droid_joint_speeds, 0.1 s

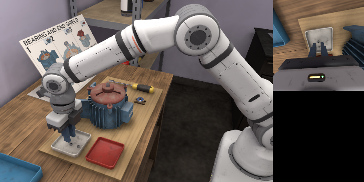R joints -25 42 79 0 60 21, 630 267 58, -1 -1 -100, 7 -100 0, 15. Torso joints 395. Camera 227 622 602, 35 -74 -57, -89 -46 5

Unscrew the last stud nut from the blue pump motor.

[0.11, -0.37, -0.06, 0.01, 0.42, 1.34, 0.87, 0.000]
